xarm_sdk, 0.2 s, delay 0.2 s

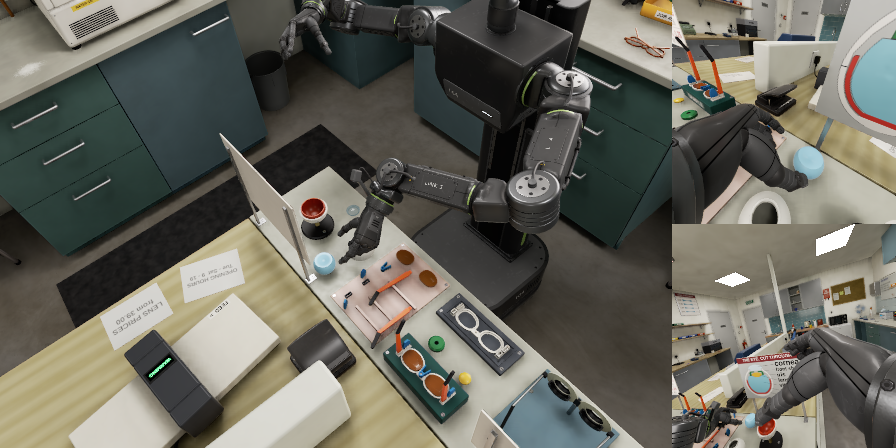R 439 -224 359, 34 84 -42, 90 -17 39, 81, tips 13 -10 103, 18 89 104, 3 90 105, -11 90 102, -24 88 86. L 623 91 85, 59 -42 -69, -58 -81 0, 43, tips 13 -2 104, 13 -77 105, 5 -37 62, -9 -34 56, -18 -33 50. Base. Camera 924 672 1021, -28 -54 -79, -79 59 -13
right.set_servo_cartesian([439.2, -224.4, 358.6, 136.9, -54.7, 116.7])
right.set_gripper_position(850)
right.move_thumb(12.5, -10.4, 103.3)
right.move_index(17.8, 89.0, 104.3)
right.move_middle(3.3, 89.6, 105.3)
right.move_ring(-10.6, 89.9, 102.2)
right.move_little(-23.7, 87.8, 85.8)
left.set_servo_cartesian([623.1, 90.9, 84.7, 179.7, -46.1, -35.2])
left.set_gripper_position(450)
left.move_thumb(12.8, -1.6, 104.2)
left.move_index(12.9, -76.9, 104.9)
left.move_middle(4.9, -36.8, 62.4)
left.move_ring(-8.7, -33.5, 55.9)
left.move_little(-18.3, -33.1, 50.2)
base.move(0.0, 0.0, 0.0)

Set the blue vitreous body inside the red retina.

right.set_servo_cartesian([439.1, -224.4, 358.5, 136.9, -54.7, 116.7])
left.set_servo_cartesian([623.3, 93.3, 81.3, 179.7, -46.1, -34.9])
left.set_gripper_position(452)
left.move_thumb(12.8, -1.3, 104.1)
left.move_index(13.0, -77.0, 104.9)
left.move_middle(4.9, -36.8, 62.9)
left.move_ring(-8.7, -33.5, 56.0)
left.move_little(-18.1, -33.2, 50.2)
base.move(0.2, 0.1, 0.0)
